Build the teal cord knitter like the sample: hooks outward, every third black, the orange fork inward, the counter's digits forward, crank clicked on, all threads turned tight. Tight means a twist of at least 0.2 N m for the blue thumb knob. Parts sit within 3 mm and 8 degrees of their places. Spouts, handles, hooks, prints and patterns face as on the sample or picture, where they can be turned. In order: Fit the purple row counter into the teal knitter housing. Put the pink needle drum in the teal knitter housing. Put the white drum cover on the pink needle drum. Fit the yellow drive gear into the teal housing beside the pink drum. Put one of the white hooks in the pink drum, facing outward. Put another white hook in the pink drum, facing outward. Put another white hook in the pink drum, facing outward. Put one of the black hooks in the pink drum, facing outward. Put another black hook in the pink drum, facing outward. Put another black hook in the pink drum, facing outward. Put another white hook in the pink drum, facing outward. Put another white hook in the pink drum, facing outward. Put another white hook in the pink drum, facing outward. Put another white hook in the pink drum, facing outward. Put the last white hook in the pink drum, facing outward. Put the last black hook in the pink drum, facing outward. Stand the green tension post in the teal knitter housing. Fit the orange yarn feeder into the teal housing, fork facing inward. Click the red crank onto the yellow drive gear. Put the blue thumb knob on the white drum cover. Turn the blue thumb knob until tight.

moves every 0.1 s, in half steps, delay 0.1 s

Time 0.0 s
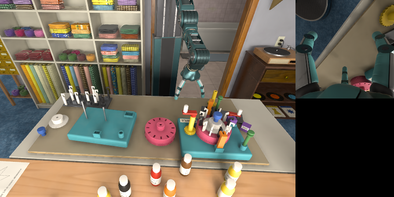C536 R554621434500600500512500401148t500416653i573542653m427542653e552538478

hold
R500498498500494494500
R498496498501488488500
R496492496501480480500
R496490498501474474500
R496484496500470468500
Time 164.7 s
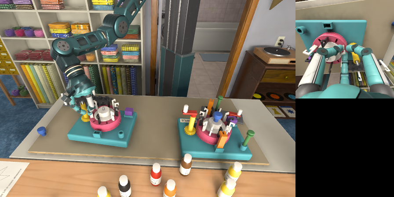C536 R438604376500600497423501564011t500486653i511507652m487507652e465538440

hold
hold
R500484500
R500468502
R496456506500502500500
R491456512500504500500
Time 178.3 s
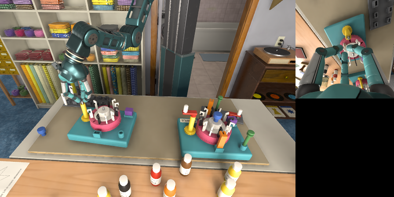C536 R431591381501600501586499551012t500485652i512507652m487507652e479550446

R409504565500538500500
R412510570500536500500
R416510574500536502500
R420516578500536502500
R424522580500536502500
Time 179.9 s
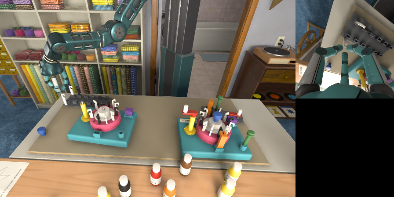C536 R390607420500600501599500489012t500485652i512507652m487507652e460547458

hold
R500506498498502500500
R500514500498504500500
R500524500
R500528500
R500526500
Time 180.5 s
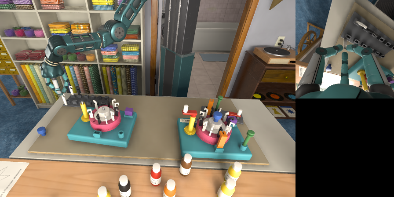C536 R390610420500600500599500488012t500485652i512507652m487507652e460547458

R500520500
R500512500
hold
hold
Rt500503500i498499500m502499500
Rt500505500i496498500m504498500
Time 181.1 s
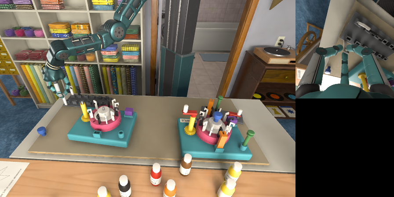C536 R390614420500600500599500488012t500485652i512507652m487507652e460547457

Rt500505500
Rt500505500i496497500m504498500
Rt500505500i496497500m504498500
Rt500501499i498499499m501499499
Rt500503498i495497497m504498497
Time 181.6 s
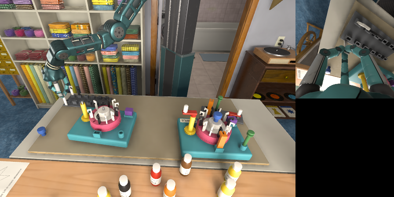C536 R390614420500600500599500488003t500491653i509505654m491505653e460547457

hold
Ri496498497
hold
hold
R500484500t500506497i492496496m507496496
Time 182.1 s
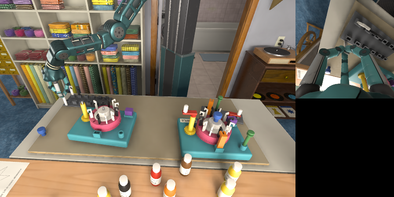C536 R390614420500600500599500488002t500491652i508505652m491505652e460547457

R500466500t500508496i489494494m510494495
R500452498500502500500
R502446494496504498500m510494494
R507444478486514497500t500507496
R514448461474526495500
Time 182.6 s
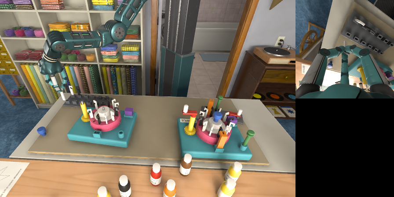C536 R390604419500600497599499485001t500492652i508505652m492505652e460547458

R523450439460540492500
R528452423449552487500
R532454422445562481500
R532454425447568475500
R527456433451572474500
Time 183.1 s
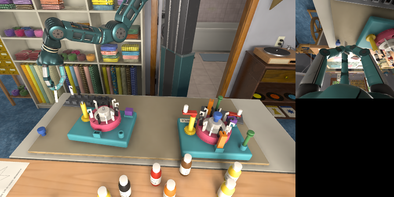C536 R397591400500591458583476449001t500492652i508505652m492505652e461548457

R523458443455574472500
R518462453457574470500
R514464463461574470500
R507468472467568472500
R503474480473562475500
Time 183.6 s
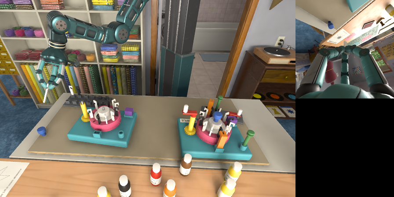C536 R402580387482570431528437428001t500492652i508505652m492505652e464548455

R501480486477554477500
R501482490481550481500
R500486494483544483500
R500488498485542485500
R498490500485538485500
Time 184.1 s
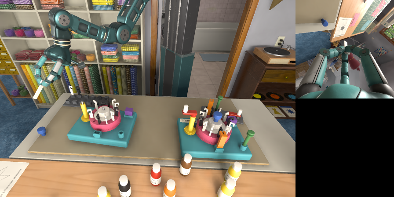C536 R401575384462562432483423439001t500492652i508505652m492505652e465549454

R498490500487536485500
R498490500487536487500
R500492502487534487500
R502494502489534487500
R500494504489534487500
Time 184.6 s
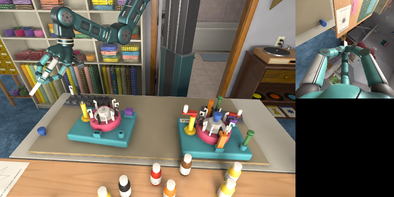C536 R401572384448560439456420458001t500492652i508505652m492505652e467549454

R502494502487532487500
R502496504487532487500
R504496504489532487500i489495493
R504496504489532487500i489495493
R506496504487534485500i489495494
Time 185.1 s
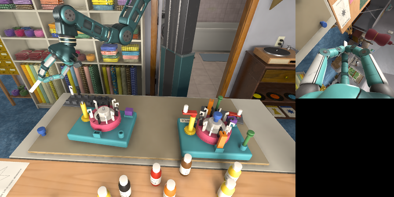C536 R401571385438561450438423483001t500492652i508504652m492505652e468550454

R508498504487534485500i489495494m511495494
R512500507487536483500i489495494m511495494
R516502507485542479500i489495494m511495494
R524506509481552471500i489495494m511495494
R536510510478560463500i489495494m511495494
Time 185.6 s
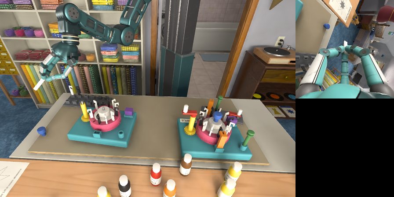C536 R404571387433566465427434516001t500492652i508505652m492505652e470551454

R551516513478566457500i489495494m511495494
R565520513480570451500i489495494m511495494
R579524512485568443500i489495494m511495494
R590526511487566439500i489495494m511495494
R596526511493562440500i489495494m511495494
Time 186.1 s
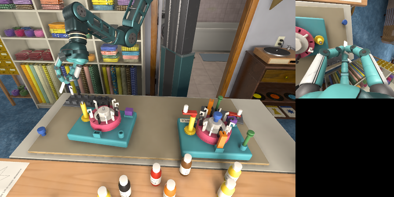C536 R421577391453587488432473569001t500492652i508505652m492505652e473553454

R598524511497556442500i489496494m511495494
R590522511501544448500i489496494m511495494
R578522510502536456500i489496494m511495494
R556526507504524468500i489496494m511495494
R536534504503514480500i489496494m511495494
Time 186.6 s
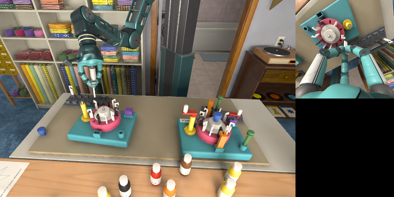C536 R445583393494600498461499592001t500492652i508505652m492505652e477556456

R516544501502506490500i489496494m511495494
R504550500i489496494m511495494
R500544502i489496494m511495494
R500530502i489496494m511495494
R500514500i489496494m511495494
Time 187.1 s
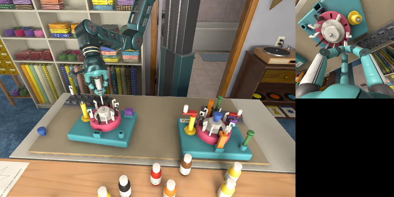C536 R448594394500600500465500594001t500492652i508505652m492505652e480558459

R500504500i489496494m511495494
Ri489496494m511495494
Ri489496494m511495494
Ri488496494m511495494
Ri488496494m511495494
R500500500498500502500i488496494m511495494
R502498502492496508500i488496494m511495494
R506498506485494513500t500506497i488496494m511495494
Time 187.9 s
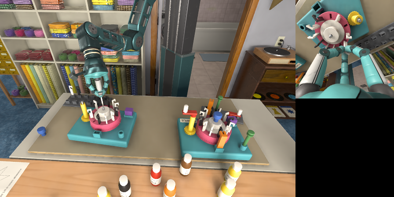C536 R448595394499600499465501594001t500492652i508504652m492505652e481559460

R506504504487494511500i488496494m511495494
R502510502i488496494m511495494
R500512500i488496494m511495494
R498514500i488496494m511495494
Ri488496494m511495494
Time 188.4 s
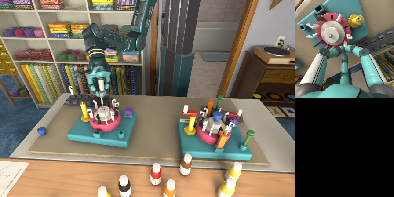C536 R449597394493599492462505592001t500492652i508504652m492505652e484562465

Ri488496494m511495494
Ri488496494m511495494
Ri488496494m511495494
R502500500i488496494m511495494
R502508500i488496493m511495493
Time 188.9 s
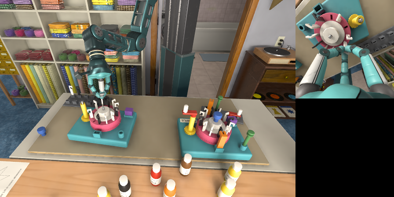C536 R448598394493599492462505592001t500492652i508504652m492505652e484562465

R502514502i488496493m511495494
R502520502i488496493m511495494
R500522502i488497494m511496494
R500520500i489497494m511495494
R500514500t500505497i491497495m509496495
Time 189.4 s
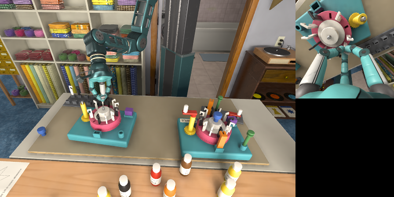C536 R449602395493599492462505592001t500492652i508504652m491505652e485562466

R500510500t500502499i497499498m503499498
Rt500499500i501500500m499500500
Rt500499500m499501500
Rt500498500i501501500m498501500
Rt500498500i502501500m498501500
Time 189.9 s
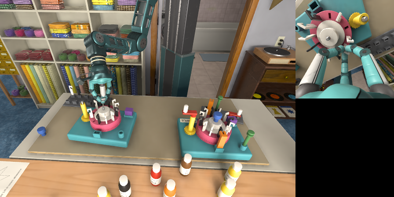C536 R449604395493599492462505592004t500490652i509505652m490506652e485563466

Rt500497500i503502500m497502500
Ri502501500m499501500
Rt500497500i502501500
hold
Rm499500500
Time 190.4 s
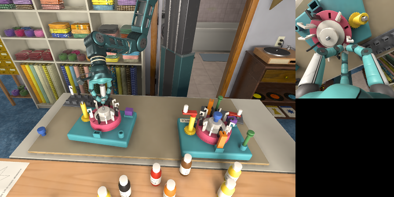C536 R449604395493599492462505592011t500486652i512507652m488507652e486563466

Rm499500501
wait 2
R500484500
R498468500
R488458503502500500500
R473460511
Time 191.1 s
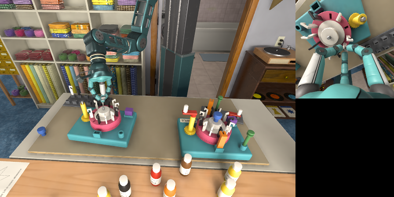C536 R449600395493599492461505592012t500486652i512507652m487507653e485562466

R449466519504500500500
R426474528506500500500
R412484542508500498500
R403492551508500498500
R403496557508500498500
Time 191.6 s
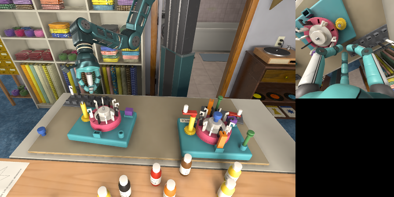C536 R434592401493600496462501592012t500486652i512507652m487507653e476558463

R407500561506500498500
R410504568504500498500
R414508574502498496500
R420512578502498496500
R424518580502500496500
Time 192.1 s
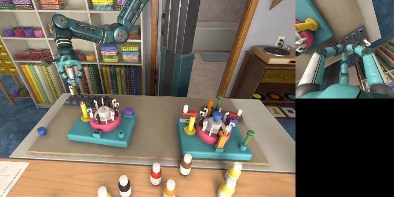C536 R410593418496600501461498592012t500486652i512507652m487507653e461551466

R434526579500500496500
R444534571498500496500
R463542554
R478544535
R491538516500500500500
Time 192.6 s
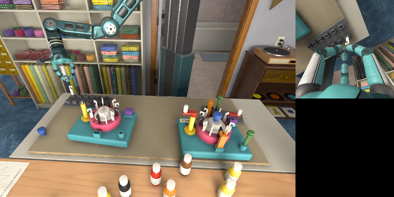C536 R394601437500600500461500592012t500486652i512507652m487507653e450546474

R498528504
R500514498
hold
R500500500
hold
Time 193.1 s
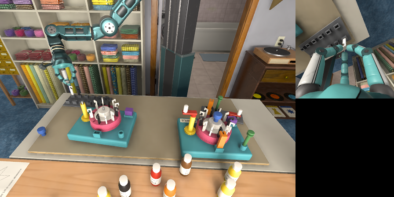C536 R393607439500600500461500592012t500486652i512507652m487507653e449545475

hold
hold
R498508498
R498518498500502500500
R498524498
R498526500
